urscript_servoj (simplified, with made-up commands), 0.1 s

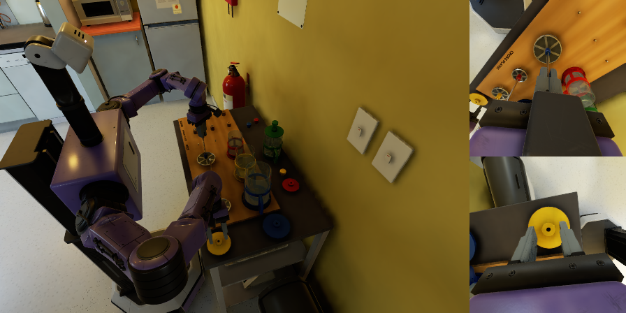R joints 130 54 42 135 59 102 130, 359 -267 38, 0 -36 -93, -100 -1 0, 42. L joints 93 49 105 120 -31 -132 -111, 402 147 164, -1 1 -100, 79 61 0, 5. Torso joints 666. Base. Camera 321 -675 818, 19 69 -70, 96 -29 -3
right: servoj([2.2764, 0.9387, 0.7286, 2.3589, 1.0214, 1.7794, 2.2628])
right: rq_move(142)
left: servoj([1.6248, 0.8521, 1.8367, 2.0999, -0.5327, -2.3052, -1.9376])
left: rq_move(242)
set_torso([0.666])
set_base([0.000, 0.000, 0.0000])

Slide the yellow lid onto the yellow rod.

right: servoj([2.2753, 0.9383, 0.7286, 2.3591, 1.0214, 1.7791, 2.2638])
left: servoj([1.5118, 0.8342, 1.9555, 2.1070, -0.5068, -2.4139, -2.3874])
left: rq_move(255)
set_base([0.000, 0.000, -0.0003])
